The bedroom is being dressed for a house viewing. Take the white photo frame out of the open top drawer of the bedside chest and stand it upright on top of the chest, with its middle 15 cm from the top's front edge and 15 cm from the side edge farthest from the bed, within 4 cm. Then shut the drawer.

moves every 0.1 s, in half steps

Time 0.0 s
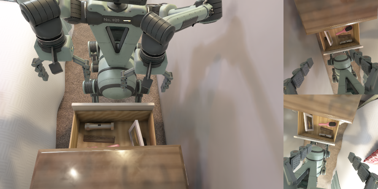C557 R455625342500600500400500494116e398580403 L518625336500600500400500494116e571587398

hold
R506506500 L502494498498500500500
R514514500498498500493 L504486494496500500500
R528528502496498502500 L508468488490498500500
R544544502494498502486 L512450482482498500500
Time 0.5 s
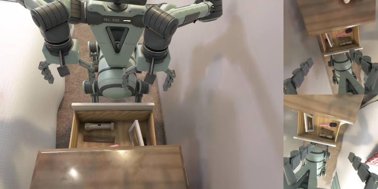C557 R459630342499600498400499493116e399580402 L520620334500600494400500493116e571585399

R560558502492496502500 L518432476476498502500
R572568502490494502480e534498482 L522416468472496502500
R576572503490494502500e542496480 L526410466470496502500
R576574503490494502492e546502476 L524408468470496500500
R576576505490494502500e550504474 L524408466468494500500
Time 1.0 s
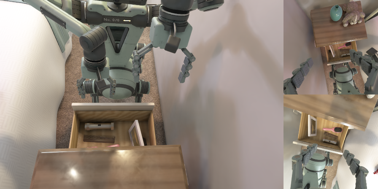C557 R480649342496599489401495488088e409580396 L526596325499595468401496490116e570579405

R576576505490494500491e556506474 L524410466468496500500
R578574503490494500500e560508474 L526408466468496500500
R576576503490494500491e566512474 L524408466468494500500
R576574501488492500500e570514476 L524410466468494500500
R576574503488492502491e576516479 L524408466468494498500
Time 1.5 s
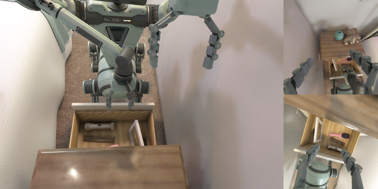C557 R501670343496598479402492482072e427583388 L533570316501581442401492487116e566573410

R578574503490494500500e580520481 L524416468472494498500
R576574503490494500493 L518428472474494500500
R570568500490494500500 L514446480480496500500
R564560500490494500500 L510466488488498498500
R548546500492496500500 L502482492492498498500
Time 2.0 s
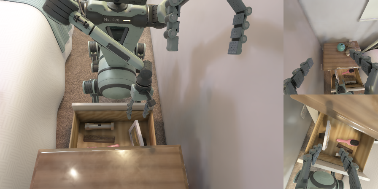C557 R520689344495596471403488477062e449590384 L537555310504570429402490485116e559571411

R532530500494496500500
R516514498496498498500
hold
R500500500
hold
R502500500500500500496
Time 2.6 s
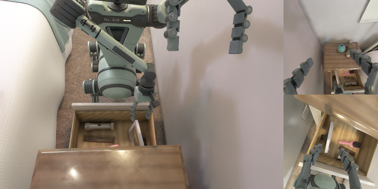C557 R523692344496595469403489477062e454592383 L537555310504569428402490484116e560570411

R502506500
R502518500498500502495
R502538498492498504500
R504560498488498506500e524538484
R504578500488498506500e518566468
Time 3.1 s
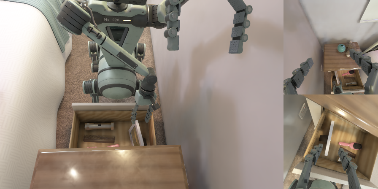C557 R524703343493593463404484477057e458597382 L537555310504569428402490485116e559570411

R504588498488498506494e514582462
R500584498490498506500e504588462
R494574498494498502497e492584466
R492556498e486568474
R492538498e488544484 L500500500
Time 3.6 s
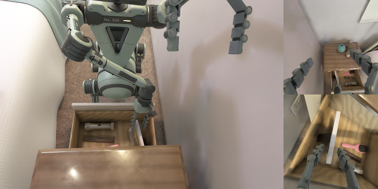C557 R523722343491590458405479476048e458619372 L537555310504569428402490485116e559571411

R494520498e494524492
Re498510498
hold
R500500500500500500460
R500500500500500500460
R500500500500500500460
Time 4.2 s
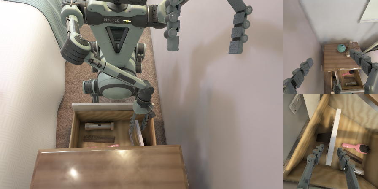C557 R522724343491590458405479476047e457622371 L537555310504569428402490485116e559571411

hold
R500500500500500500461
hold
hold
hold
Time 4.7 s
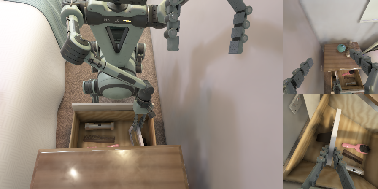C557 R522724343491590458405479476014e457621371 L537555310504569428402490485116e559571411

hold
hold
R498492508
R496482520
R492462534
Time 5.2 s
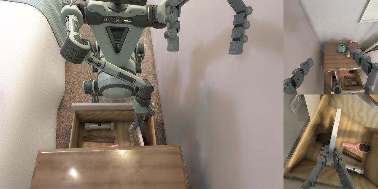C557 R522722345491590458405480476014e456620372 L537555310504569428402490485116e559571411

R488442544
R490420536
R494402520
R496392506
R498390502
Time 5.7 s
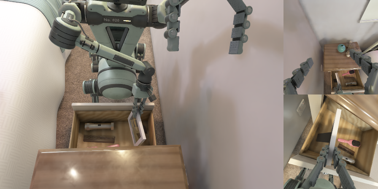C557 R520700352491590458405480476014e449605375 L537555310504569428402490485116e559571411

R498390498
R498390498
R500390498
R500392498e484452528
R498404494
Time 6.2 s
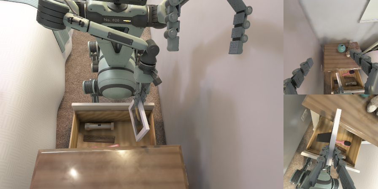C557 R519670352491591459405480476014e443592381 L537555310504569428402490485116e559571411

R498418488
R500446484498498500500
R502472482498496500500
R502488488
R500496496
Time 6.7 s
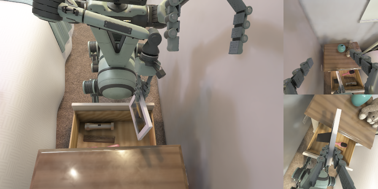C557 R519657349492590458405480475014e440589383 L537555310504569428402490485116e559571411

hold
hold
R502498490498498500500
R502498478
R504500462498496500500
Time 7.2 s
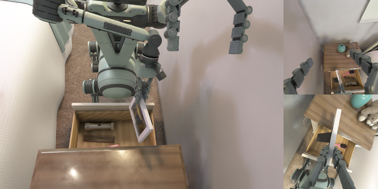C557 R519657345492590457406479474014e441589383 L537555310504569428402490485116e559571411

R506500444498494500500
R509498424498492500500
R511496412498490500500
R511498408498488500500
R511498406498488500500e524528486
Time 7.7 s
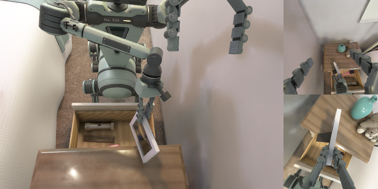C557 R522657322496590458409479465014e444597378 L537555310504569428402490484116e559571411

R511496404496490500500e530528488
R513496406496490500500e536534490
R513498406496488498500e544536490
R511502408496490498500
R509510418496492500500
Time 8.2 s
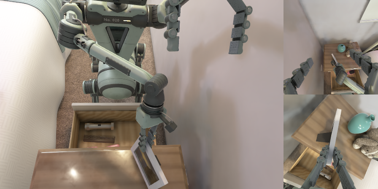C557 R524658297500591458412480456014e456608375 L537555310504569428402490485116e559571411

R510522430496494500500
R508524450
R504522468
R502514484
R504510496
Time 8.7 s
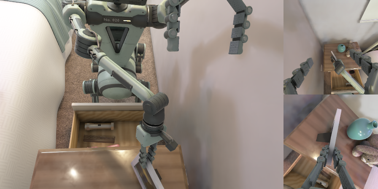C557 R525664287501590456413479455014e467618376 L537555310504569428402490484116e559571411

R502508500
R500506500
R500502500
R500502500
hold
R500502500
R500498500
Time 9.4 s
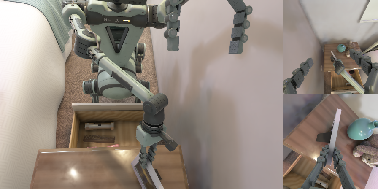C557 R525665287501590456413479455014e467618375 L537555310504569428402490485116e559571411

hold
hold
hold
R500500500500500500517
hold
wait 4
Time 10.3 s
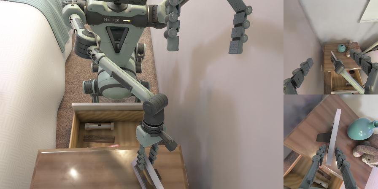C557 R525665287501590456413479455031e467618375 L537555310504569428402490485116e559571411

R500500500500500500521
R502496502
R502488504500500500519
R504472508
R504454514
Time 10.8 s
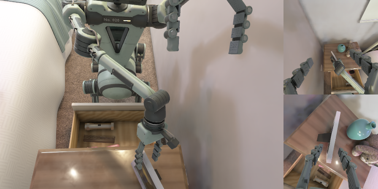C557 R526661288501590456413479455056e467617376 L537555310504569428402490485116e559571411

R506436522
R506426528
R504434530
R502446530502500500503
R502464524
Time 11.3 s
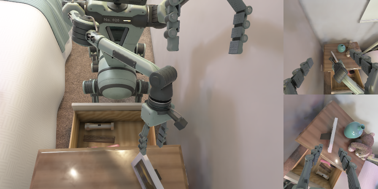C557 R527643296501590457413479455056e466607379 L537555310504569428402490485116e559571411

R502478516
R500490508
R500498502500500500500
hold
hold
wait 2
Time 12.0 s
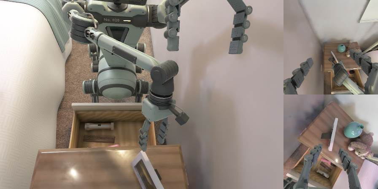C557 R527641297501590457413479455059e465605380 L537555310504569428402490485116e559571411

R496506510
R492514522500502500494
R482524538502506498500
R474534556504506498487
R466544572506508498500
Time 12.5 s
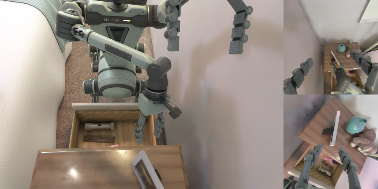C557 R524647306500590457412480457056e452601378 L537555310504569428402490485116e559571411

R461552582506510496483
R461554586506510496500
R461554586508510498494e438486504
R463554584508510498500e448488506
R461552584506510496492e450492506
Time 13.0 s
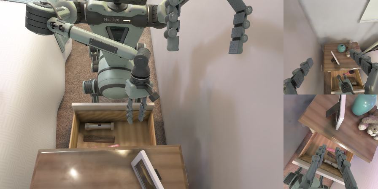C557 R514661329500592461408485465033e432597378 L537555310504569428402490485116e560571411

R461554586506510496500
R461554586508510498492
R463554586508510498500
R463554584506510496493
R461554584506510496500
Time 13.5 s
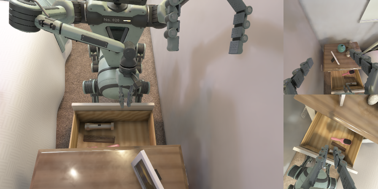C557 R503676353500593464404490473014e421597379 L537555310504569428402490485116e559571411

R461554586508510498494e480500504
R463554584506510498500
R461558578506510496500
R460568568506512496500
R460578554506512496493
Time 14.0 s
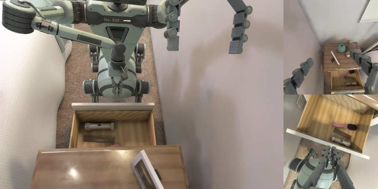C557 R492693375500595468402495483007e416599379 L537555310504569428402490485116e559571411

R464584534506510496500
R464588514506510496500e488548480
R468584498504510496500e486548482
R474572488504508496500e482548486
R482552488502506498500e488538490
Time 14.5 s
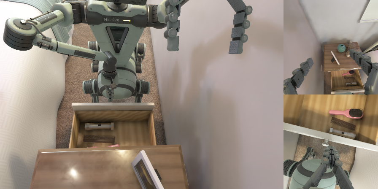C557 R483716378501596472400499492000e413613374 L537555310504569428402490485116e560570411

R490530492e494520494
R496512496e498508498
Re498500500
hold
hold
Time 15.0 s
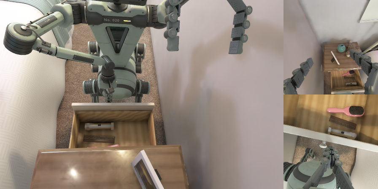C557 R482720377501596472400499493000e412615373 L537555310504569428402490485116e559571411

R500500492
R502500480498500498500
R502502466494500498500
R504502452490500500500
R506502428486500500500
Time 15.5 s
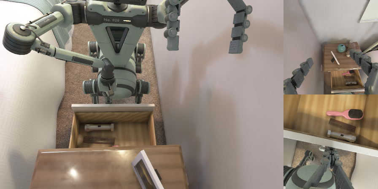C557 R482720370502595469400500493000e411616373 L537555310504569428402490485116e559571411

R507502412484500498500e502498500
R507500404482500498500
R509500400480500500500
R509500398480500500500
R509498398480500498500
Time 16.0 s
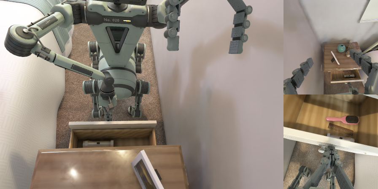C557 R484721345503589454400499493000e413618372 L537555310504569428402490485116e559571411

R509498400480500498500
R509498400480500498500
R509498404482500498500e498534492
R507498410482500498500e498538492
R505500424484500498500
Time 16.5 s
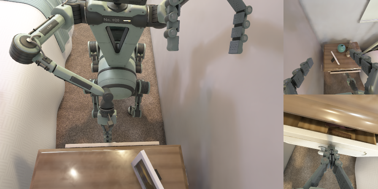C557 R486721319504580440400500493000e414625370 L537555310504569428402490485116e559571411

R504498438488500500500
R504498456492500500500
R502500472494500500500
R502500486
R500500492
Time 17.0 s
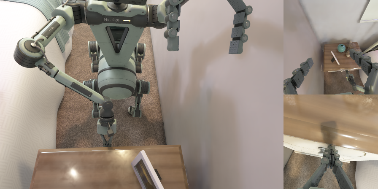C557 R487721308504576435400500493000e416628369 L537555310504569428402490485116e559571411

R500500494
R500500494
R500500494
R500500492
R500500490
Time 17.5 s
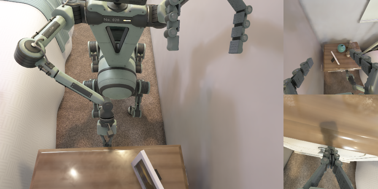C557 R487721307504576435400500493000e416628369 L537555310504569428402490485116e559571411

R500500488
hold
hold
R500498498498500500507
R498496514502500500518
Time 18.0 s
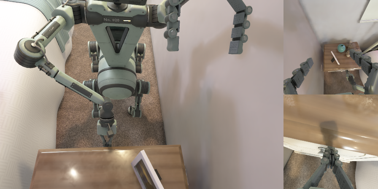C557 R487720307504576435400500493000e416628369 L537555310504569428402490485116e560571411

R496490544508500500500
R496488572514500500540
R495478576518500502540
R496474572518500502540
R496480556514500502530
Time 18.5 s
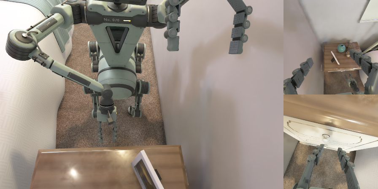C557 R486715325504584446400500493055e411621372 L537555310504569428402490485116e559571411

R498490536510500502500
R498496518506500500500
hold
hold
hold
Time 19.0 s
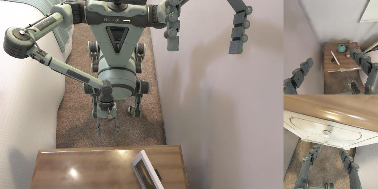C557 R485714328504586449400500493064e410620372 L537555310504569428402490485116e559571411

hold
hold
hold
hold
hold
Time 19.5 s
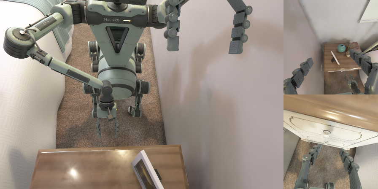C557 R485714328504586449400500493064e410620372 L537555310504569428402490485116e559571411

done
